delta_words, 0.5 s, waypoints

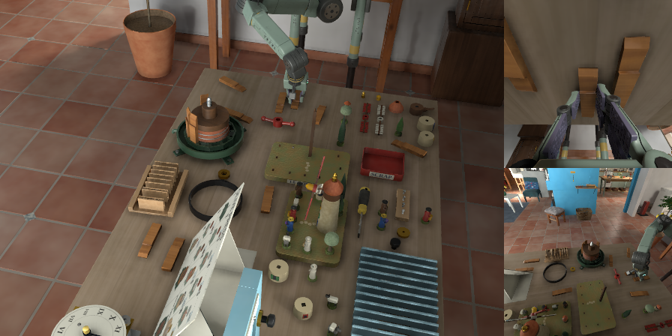R 195 1223 1798, 10 91 41, -97 0 22, 27. Base. Camera 1251, 1 66 75, 100 -2 0

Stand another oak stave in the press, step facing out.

R left 13 up 45 near 3 tipaway 0 close 10 B500500500
